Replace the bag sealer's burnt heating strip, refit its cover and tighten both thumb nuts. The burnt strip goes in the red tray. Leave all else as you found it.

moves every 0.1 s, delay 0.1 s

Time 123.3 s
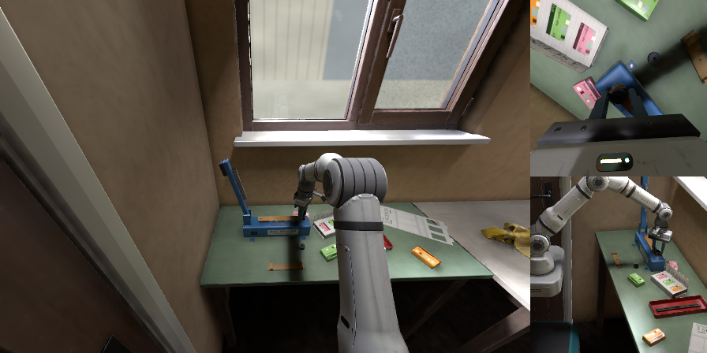C530 R543649407500600500462500407035e542548324

R500500499500442501500
R500499500500442501500
R500500500500442500500
R500500500500442500500
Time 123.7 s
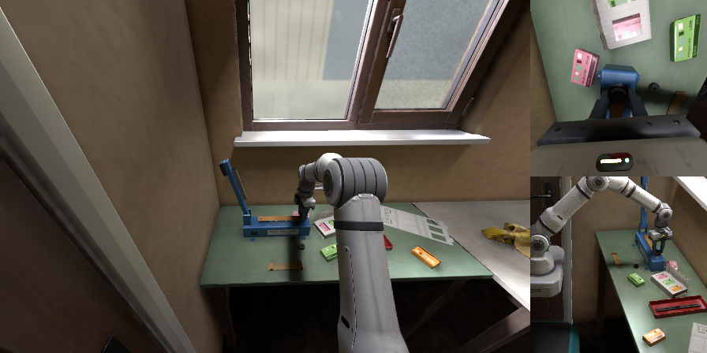C530 R543649407500600500541500409035e542548324

R500500500500443500500
R500500500500449501500
R500500500500459500500
R500500499500476500500
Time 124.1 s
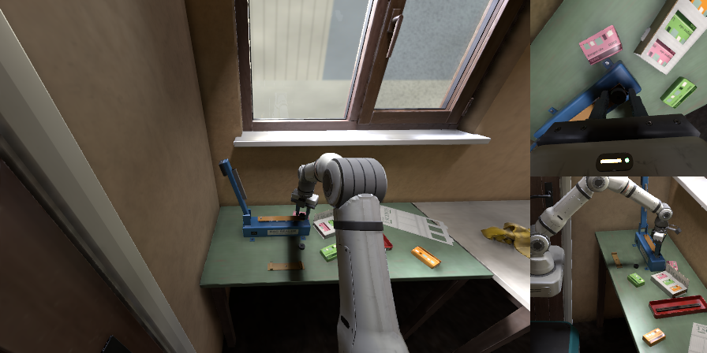C530 R543649407500600500592500460035e542548324

hold
R500499500
R500499500500500500500
hold
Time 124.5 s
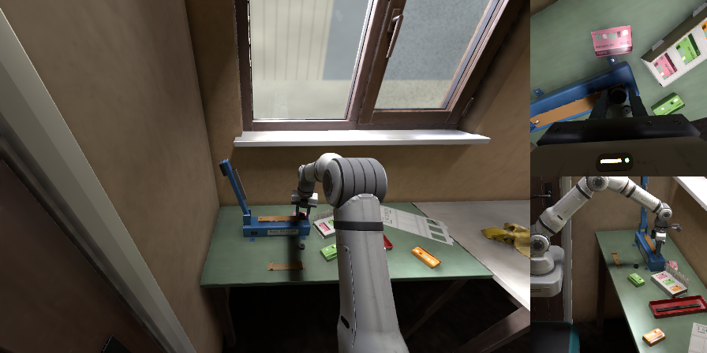C530 R543649407500600500597500474035e542548324

R500500500500500500488
hold
hold
hold
R500500500500508500500
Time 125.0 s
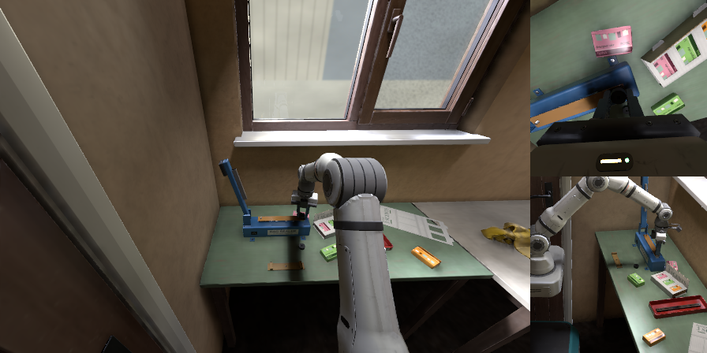C530 R543649407500600500596500474027e542548324

R500500500500522500496
R500500500500537500500
R500500500500549500500
R500500500500555499500
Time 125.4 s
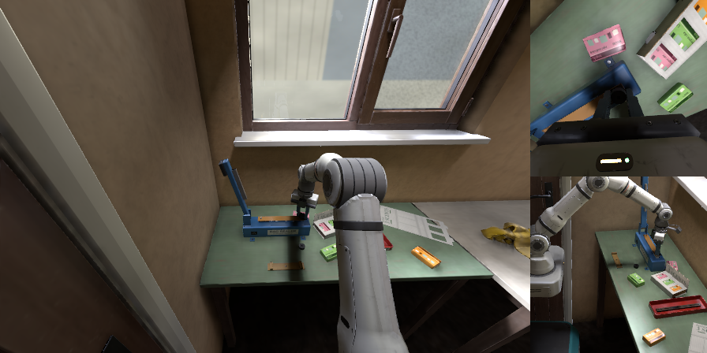C530 R543649407500600500581500442026e542548324

R500500500500558499500
R500500500500558499500
R500500500500558499500
R500500500500558499500
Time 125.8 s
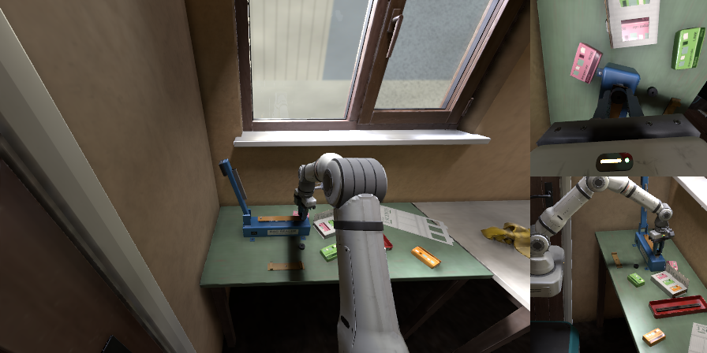C530 R543649407500600500505500400026e542548324

R500500500500558499500
R500500500499558499500
R500500500499558499500
R500500500499558499500
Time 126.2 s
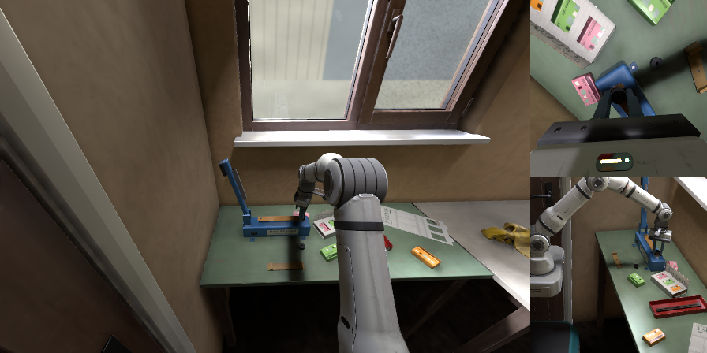C530 R543649407500600501439500421026e542548324

R500500500499558499500
R500500500499558499500
R500500500499558499500
R500500500499559499500
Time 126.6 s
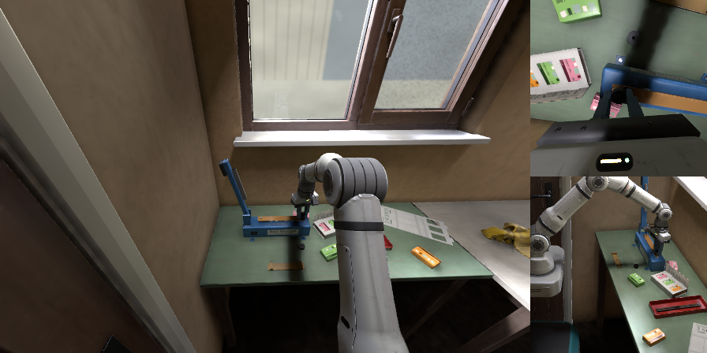C530 R543650407500600501401500489026e542548324

R500500500499559499500
R500500500499558499500
R500500500499558499500
R500500500499558499500
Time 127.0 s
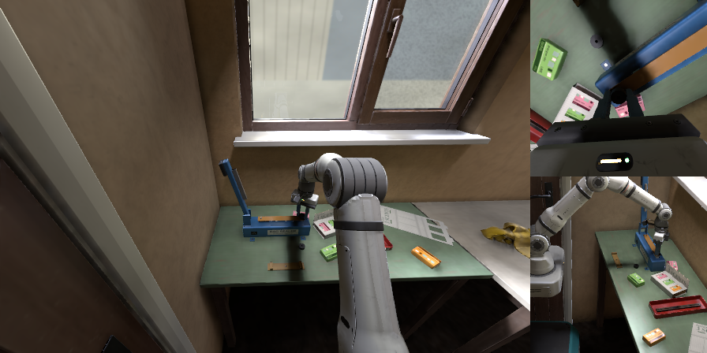C530 R543650407500600501424500565026e542548324

R500500500499558499500
R500500500499558499500
R500500500499558499500
R500500500499558499500
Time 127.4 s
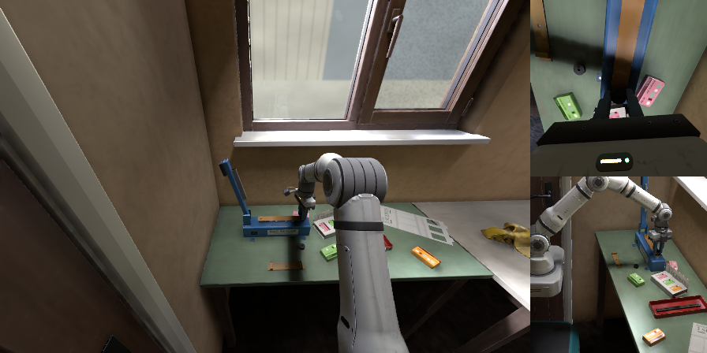C530 R543650407500600501494499600026e542548324

R500500500499558499500
R500500500499558500500
R500500500499558500500
R500500500499554500500
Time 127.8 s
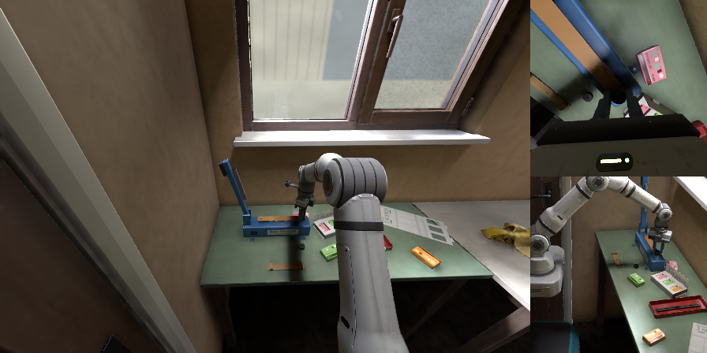C530 R543650407500600501568499574026e542548324

R500500500499547500500
R500500500499533500500
R500500500499517500500
hold
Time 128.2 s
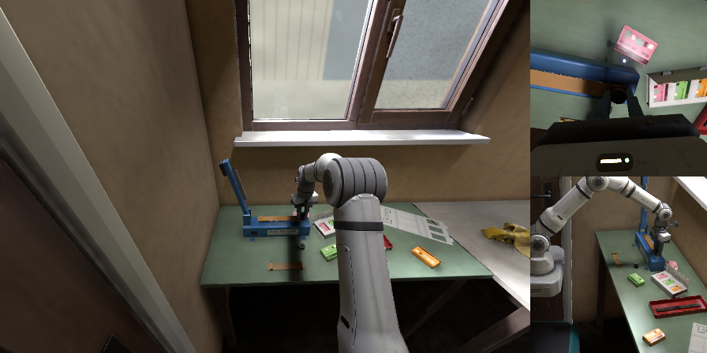C530 R543650407500600501597499524026e542548324

hold
hold
R500500500499499500510
R500500500499499500509
hold
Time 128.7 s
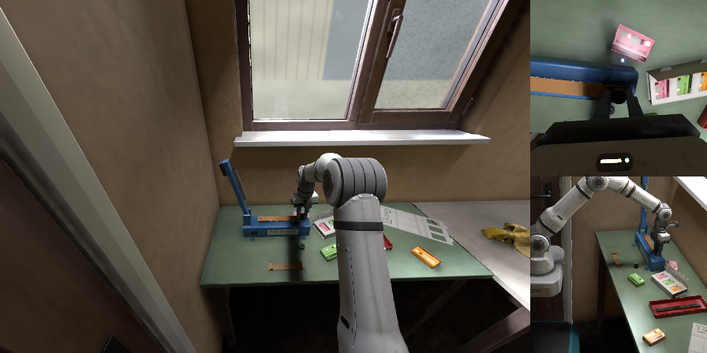C530 R543650407501600501597499524029e542548324

hold
R500499499499492500500
R500499499500478501500
R500500499500463501500
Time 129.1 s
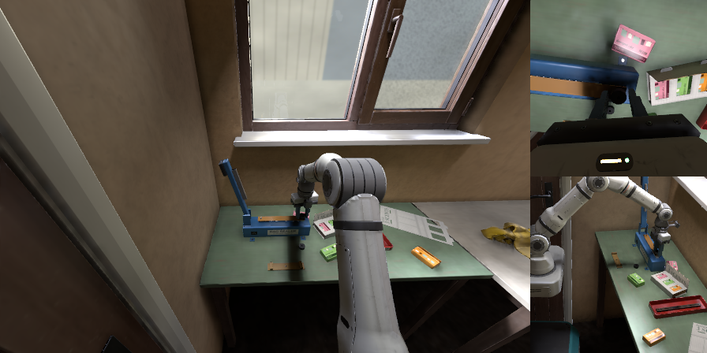C530 R543650407500600500593500536035e542548324

R501500500500451501500
R500500500500445500500
R500500500500443500500
R500499499500442500500
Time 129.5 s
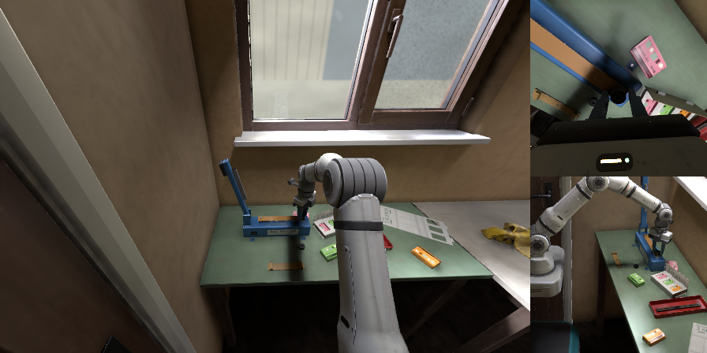C530 R543650407500600500555500584035e542548324

R500499500500442501500
R500500500500442501500
R500500500500442500500
R500500500500442500500
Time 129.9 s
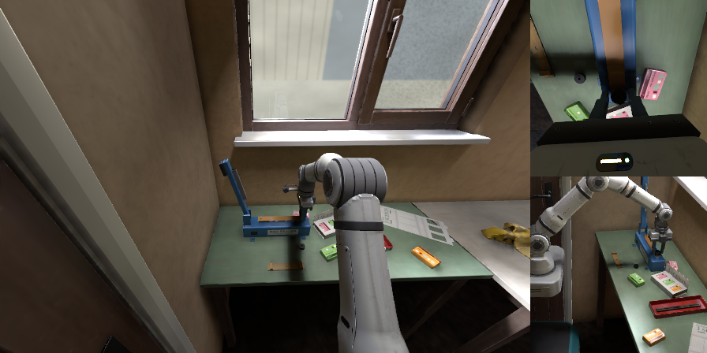C530 R543650407500600500478500597035e542548324

R500499500499442500500
R500500500499442500500
R500500500500441501500
R500500499500441501500
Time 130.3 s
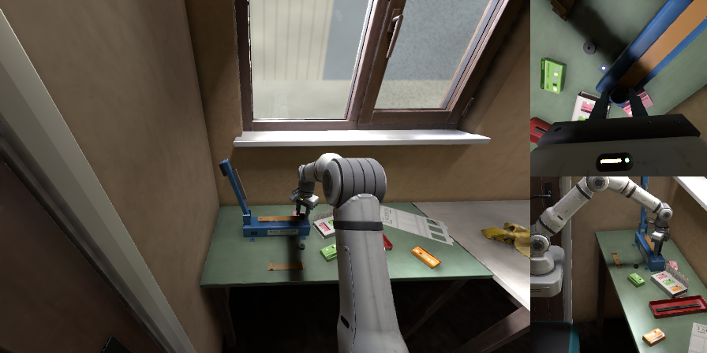C530 R543650407501600500414501551035e542548324

R500499499500442501500
R500500500500442500500
R500500500500442500500
R500500500500442500500
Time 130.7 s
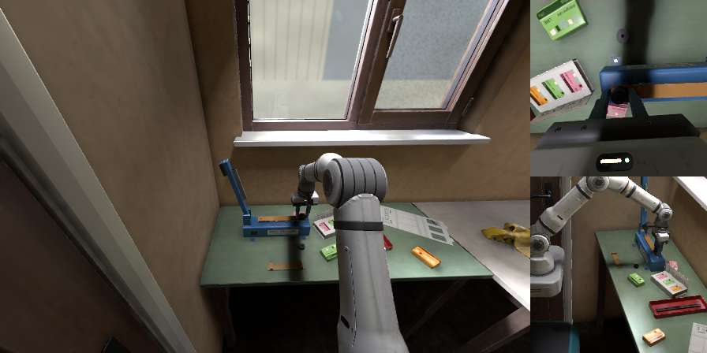C530 R543650407500600500404500473035e542548324

R500499500500442501500
R500499500500442501500
R500500500500442500500
R500500500500442500500
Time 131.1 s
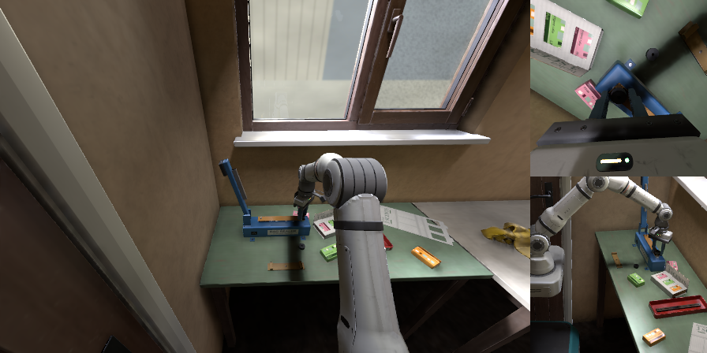C530 R543650407500600500462500407035e542548324

R500500500500442500500
R501500500500442501500
R500500499500442501500
R500500499500442500500
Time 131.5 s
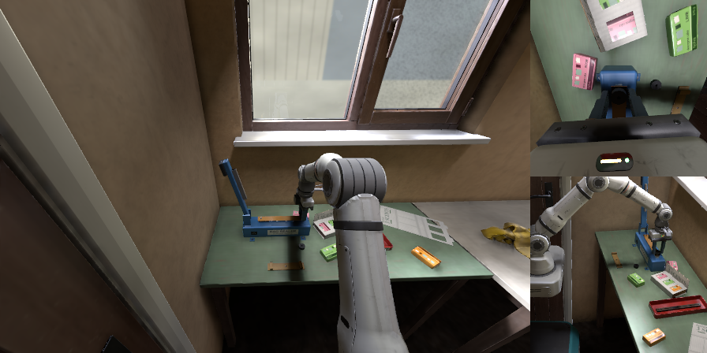C530 R543650407500600500531500405035e542548324

R500499500500442500500
R500499500500446500500
R500500500500453501500
R500500500500467501500
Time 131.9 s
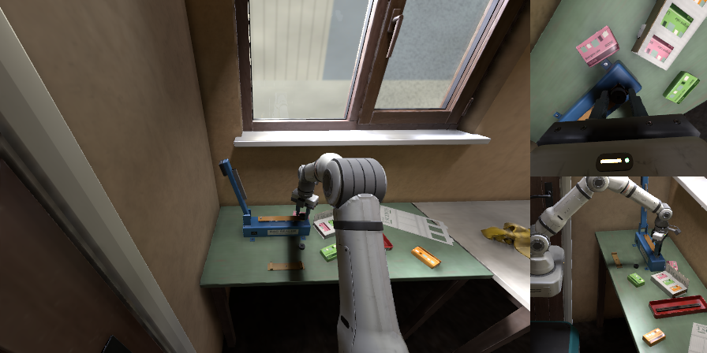C530 R543650407500600500589499454035e542548324

R500500500500484500500
hold
hold
hold
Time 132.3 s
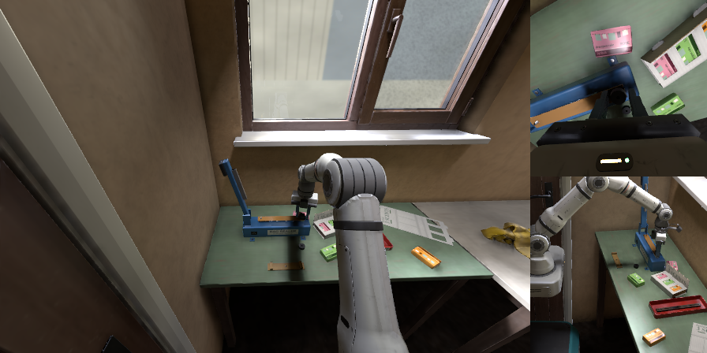C530 R543650407500600500596500474035e542548324

R500499500500500500487
hold
hold
hold
hold
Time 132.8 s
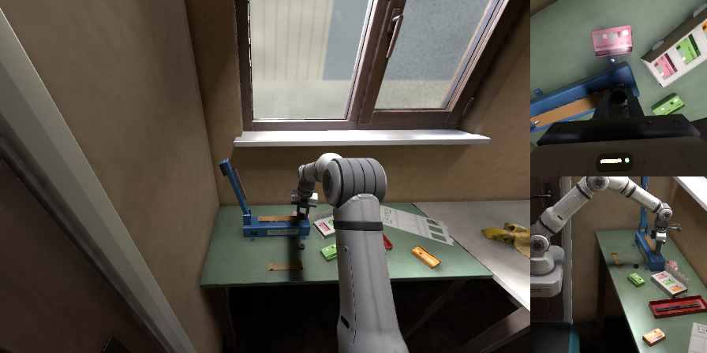C530 R543650407500600500597500474026e542548324

hold
R500500500500503500495
R500500500500515500500
R500500500500529500500
R500500500500543500500
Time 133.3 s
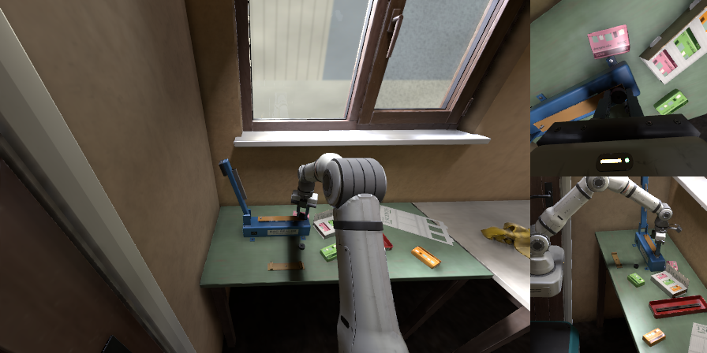C530 R543650407500600500590500456026e542548324

R500500500500553499500
R500500500500557499500
R500500500500558499500
R500500500500558499500
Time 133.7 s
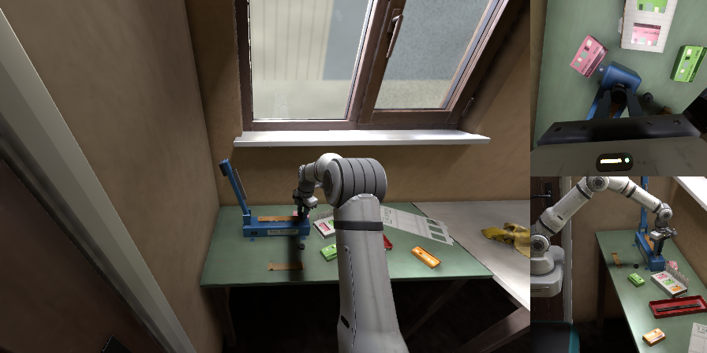C530 R543650407500600500534500406026e542548324

R500500500500558499500
R500500500499558499500
R500500500499558499500
R500500500499558499500
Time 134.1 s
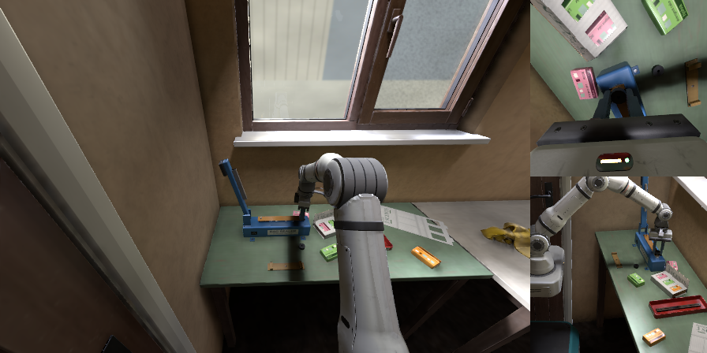C530 R543650407499600501456500410026e542548324

R500500500499558499500
R500500500499558499500
R500500500499558499500
R500500500499558499500
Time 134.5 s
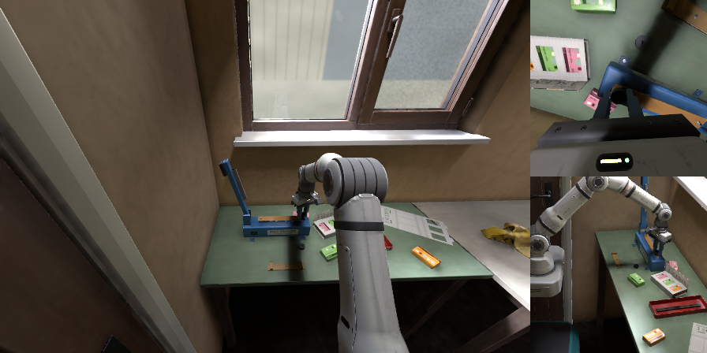C530 R543650407500600501402500479026e542547324

R500500500499559500500
R500500500499559500500
R500500500499558500500
R500500500499558500500
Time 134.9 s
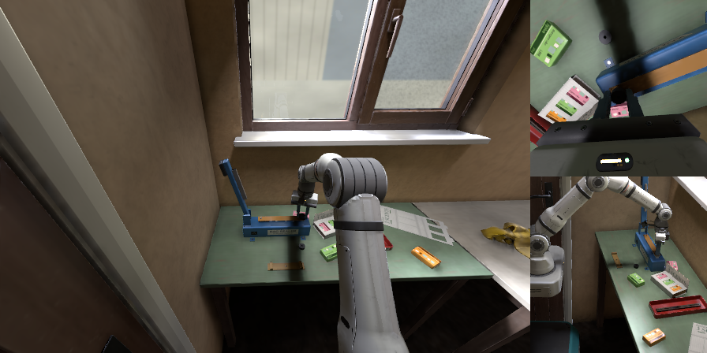C530 R543650407500600501412500548026e542548324

R500500500499558500500
R500500500499558500500
R500500500499558500500
R500500500499558500500
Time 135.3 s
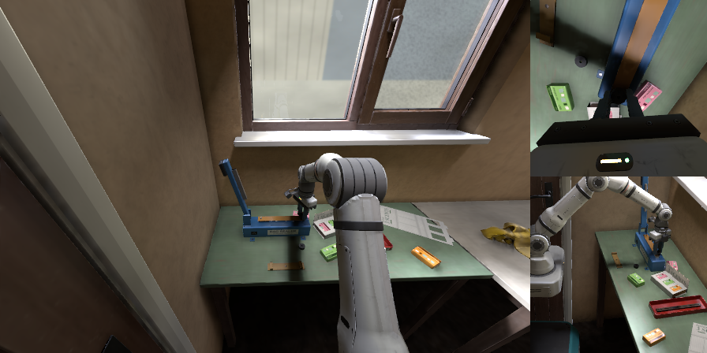C530 R543650407500600500484500599026e542548324

R500500500499558500500
R500500500499558499500
R500500500499559499500
R500500500499559499500
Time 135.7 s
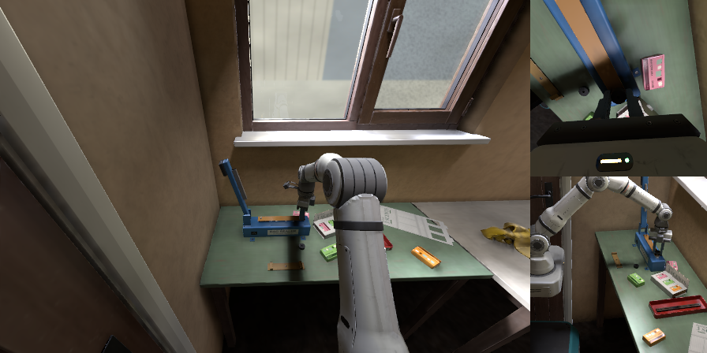C530 R543650407500600500552500585026e542548324

R500500500499557499500
R500500500499550500500
R500500500499540500500
R500500500499524500500
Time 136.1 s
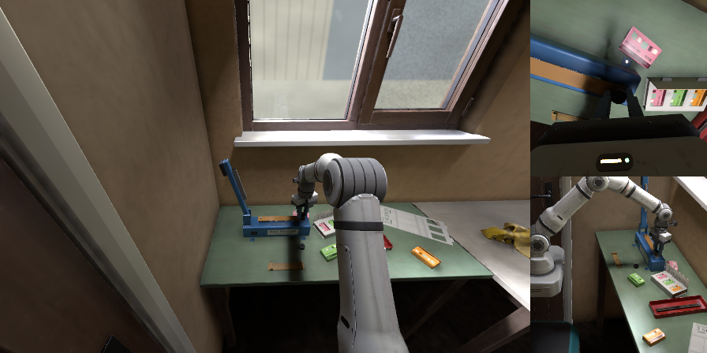C530 R543650407500600500595500532026e542548324

R500500500499510500500
hold
hold
R500500500499499500510
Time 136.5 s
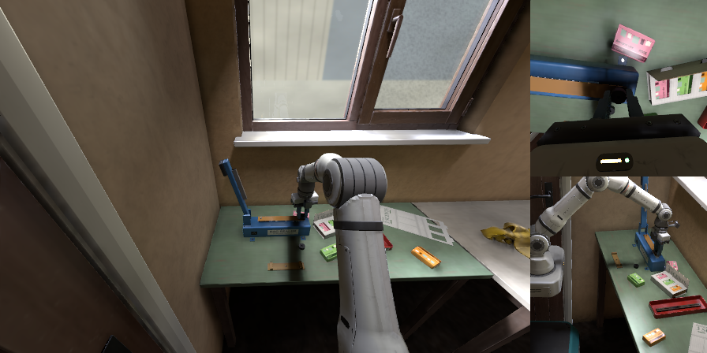C530 R543650407500600500597500523026e542548324

R500500500499499500509
hold
R500500499
R500500499500498500500
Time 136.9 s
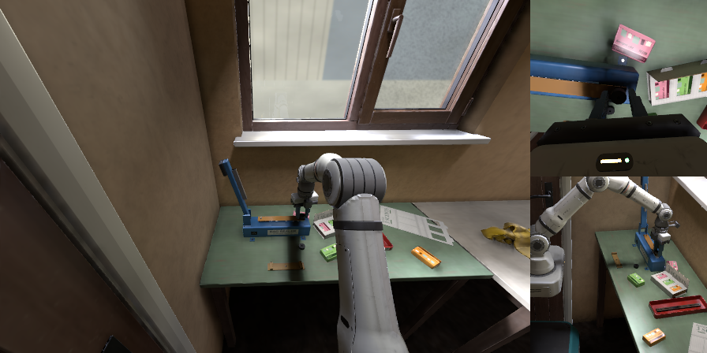C530 R543650407500600500597500524035e542548325

R500500499500486500500
R500500500500472500500
R500499500500459501500
R500499500500450501500
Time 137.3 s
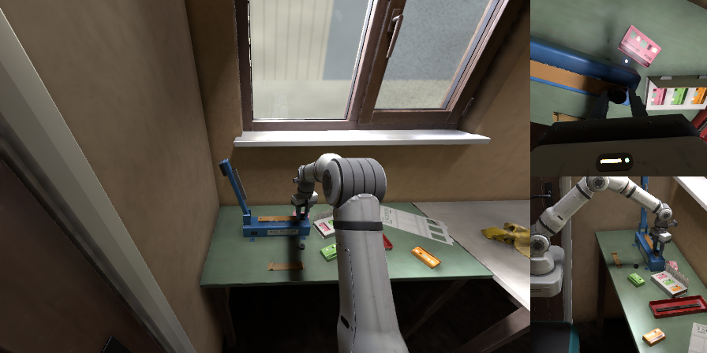C530 R543650407500600500584500555035e542548324

R501499500500446501500
R500500500500445500500
R500500500500445500500
R500500499500445500500
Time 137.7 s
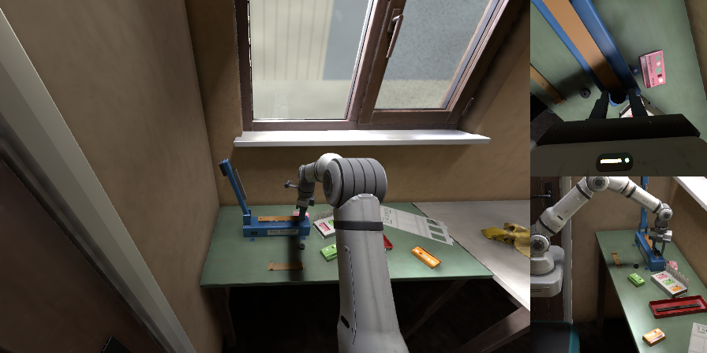C530 R543650407500600500523500597035e542548324

R500500499500445501500
R500500500499445501500
R500500500499444500500
R500500500500444500500
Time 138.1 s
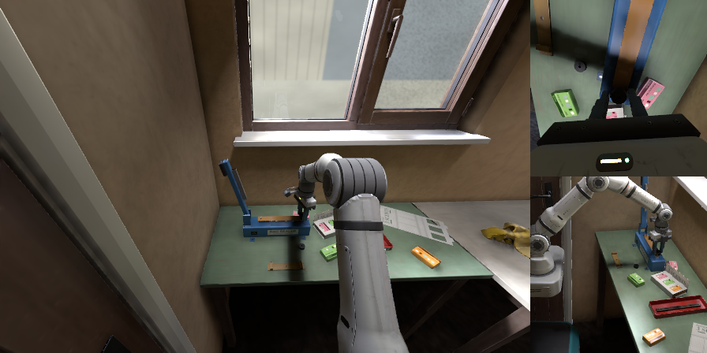C530 R543650407500600499449501586035e542548325

R500499500500445501500
R500499500500445501500
R500500500500445500500
R500500499500445500500
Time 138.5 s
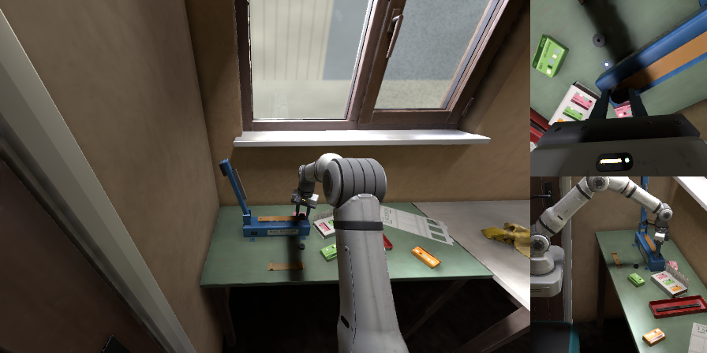C530 R543650407500600500404500526035e542548324

R500500500500445500500
R500500500500445501500
R500500500500445501500
R500499499500446500500
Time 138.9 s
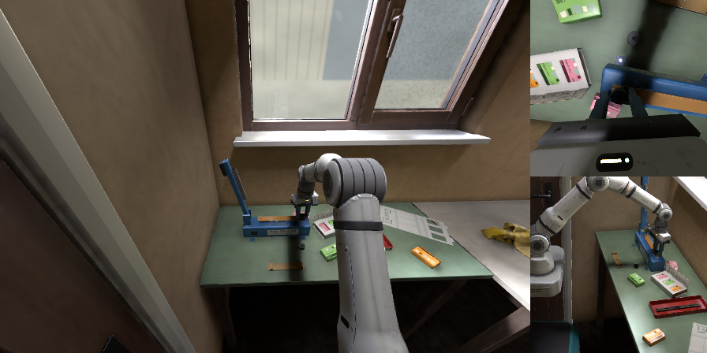C530 R543650407500600500412500452035e542548324

R500499500500452500500
R500500500500461500500
R500500500500477500500
hold
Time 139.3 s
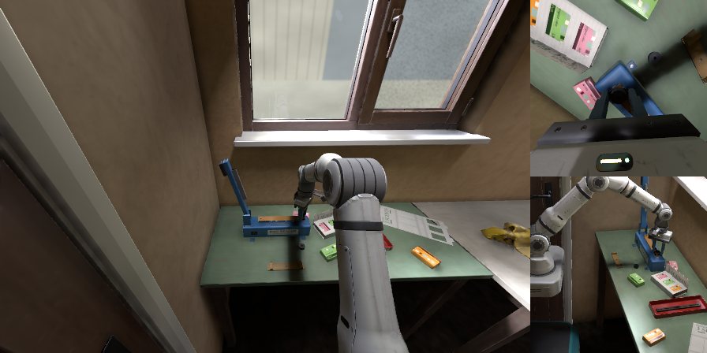C530 R543650407500600500450500414035e542548324

hold
hold
R500500500500500500487
hold
hold
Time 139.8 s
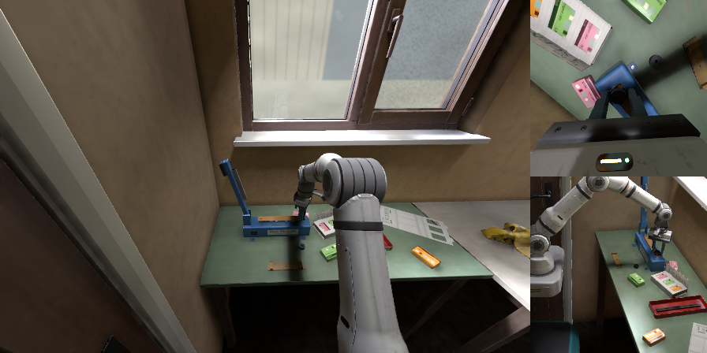C530 R543650407500600500451500413028e542548324

hold
R500500500500502500500
R500500500500514500494
R500500500500528500500
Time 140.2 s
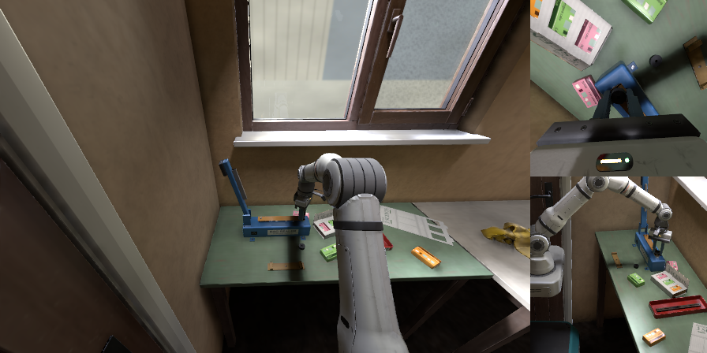C530 R543650407500600500449500414027e542548324

R500500500500542500500
R500500500500550500500
R500500500500554500500
R500500500500555499500
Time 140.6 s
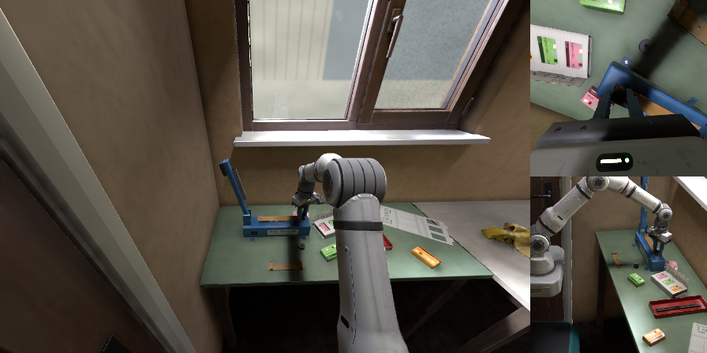C530 R543650407500600500409500458027e542548324

R500500500500555499500
R500500500500555499500
R500500500500556499500
R500500500500554499500
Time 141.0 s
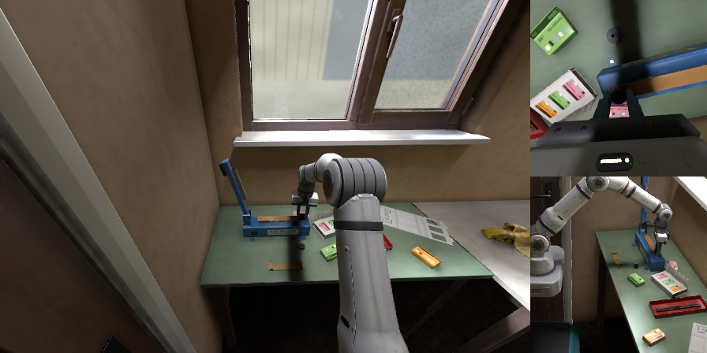C530 R543650407500600500409500540027e542548324

R500500500500543499500
R500500500500484500500
hold
hold
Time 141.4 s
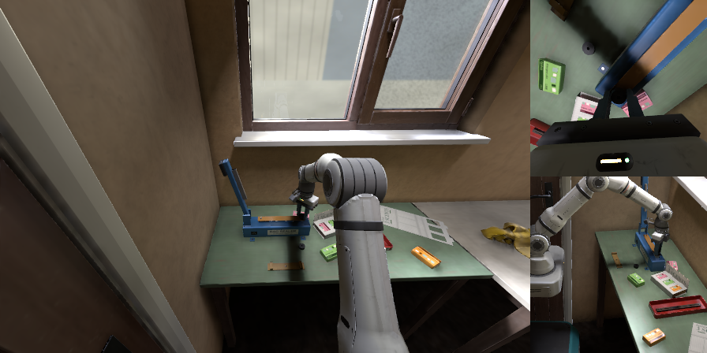C530 R543650407500600500413500550027e542548324

hold
hold
R500500500500499500515
R500500500500499500500
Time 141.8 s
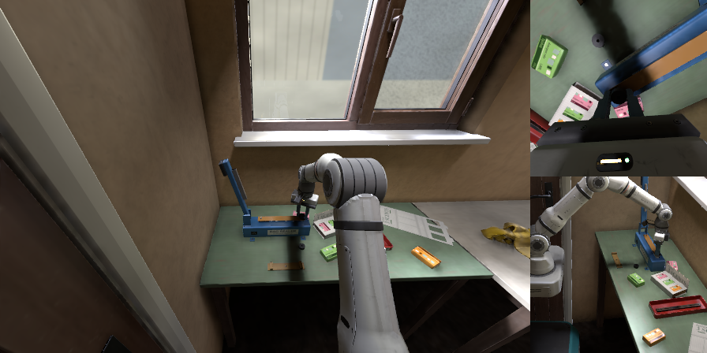C530 R543650407500600500411500545027e542548324

hold
hold
hold
hold
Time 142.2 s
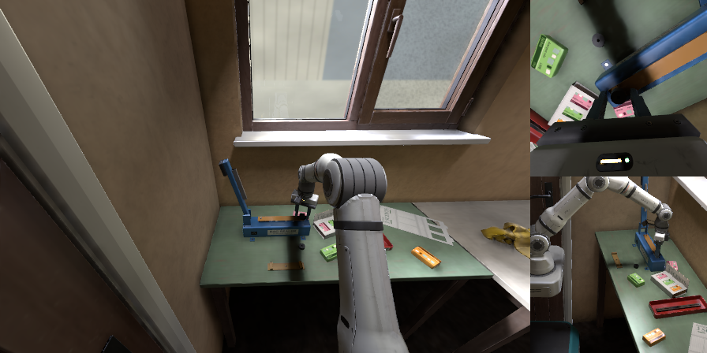C530 R543650407500600500410500544042e542548324

R500497500
R500491500
R500484495500495500500
R499478486500486500500
R498479474500475500500
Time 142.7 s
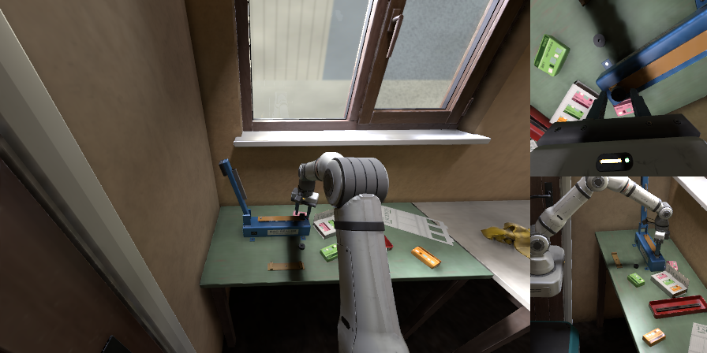C530 R543645405500600500407500537042e542545321

R496487463500463500500
R496499456500455500500
R496507456500452500500
R497517462500454500500
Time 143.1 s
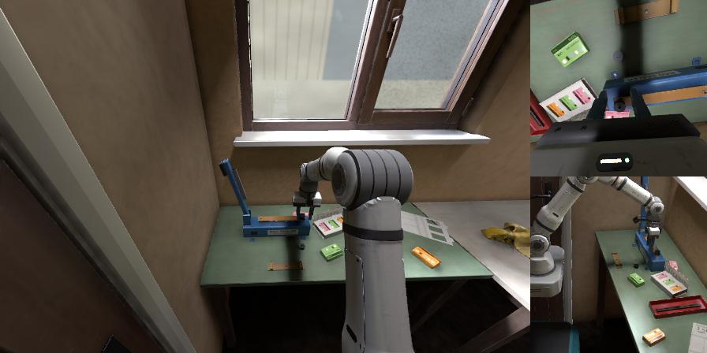C530 R542642391500600501401500489042e541536309

R497529473499458500500
R498539485499465500500
R499542494500472500500
R500537498500479500500
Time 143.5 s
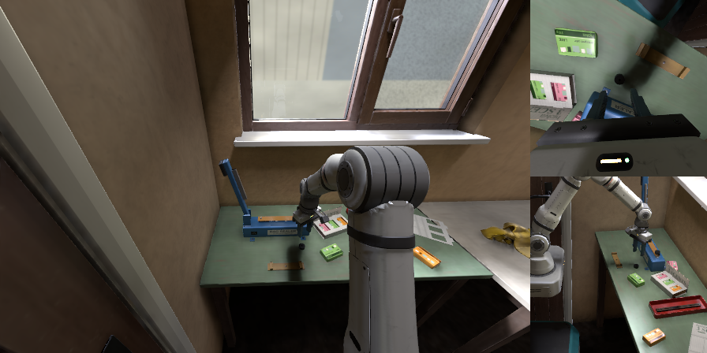C530 R541654381500600500421500438042e541537310

R500527500500486500500
R500516501500492500500
hold
hold
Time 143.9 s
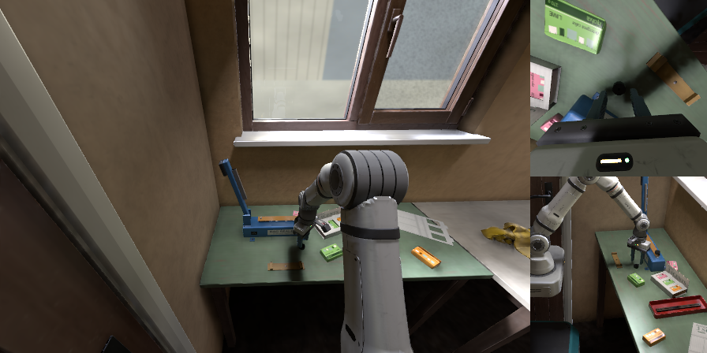C530 R540664381500600500434500425042e541540315

hold
R500500500
R500501500500500500496
R500503500500501500500
R500507500500502500500
